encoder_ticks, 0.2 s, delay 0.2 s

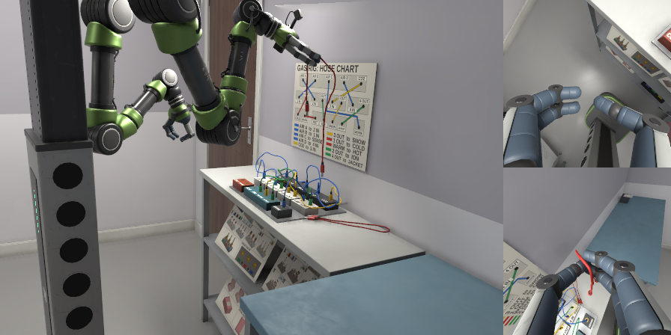R joints -28 30 132 -46 -102 126, 541 -205 1371, 32 -78 -53, -92 -38 0, 0, tips 0 -3 145, 12 2 146, -12 2 147. L joints 26 -14 140 27 -110 100, 359 339 1058, 11 33 -94, 48 -84 -24, 16, tips 0 17 130, 12 -16 131, -12 -16 130. Torso joints 743. Base. Camera -262 -1065 1334, 55 80 -24, 83 -56 3
1734,2386,3551,1524,890,3483,0,0,-3,145,12,2,146,-12,2,147,2343,1887,3646,2357,802,3187,16,0,17,130,12,-16,131,-12,-16,130,743,0,0,2048

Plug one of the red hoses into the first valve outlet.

1732,2386,3551,1523,890,3483,0,0,10,138,12,-8,142,-12,-10,142,2344,1887,3646,2359,801,3187,16,0,18,130,12,-16,131,-12,-15,131,743,8,75,2046
